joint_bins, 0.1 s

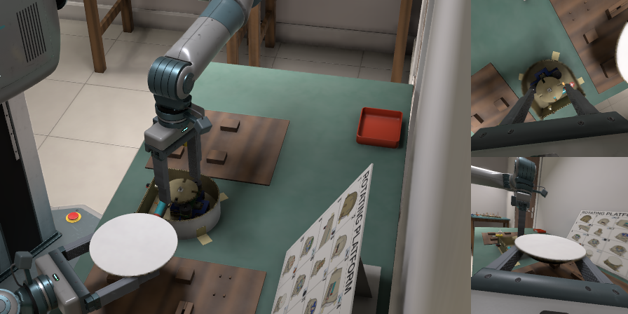R joints 56 59 -76 90 -1 43 -112, 657 -205 97, 31 95 0, 95 -31 0, 114. L joints 97 16 -98 96 -84 84 -100, 586 1 76, 0 0 -100, 0 -100 0, 83. Torso joints 617. Base. Camera 1410 -852 1093, -48 61 -63, 79 61 -2

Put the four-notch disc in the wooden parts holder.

128 128 128 128 128 128 128 222 128 129 128 130 127 126 129 166 128 128 128 128
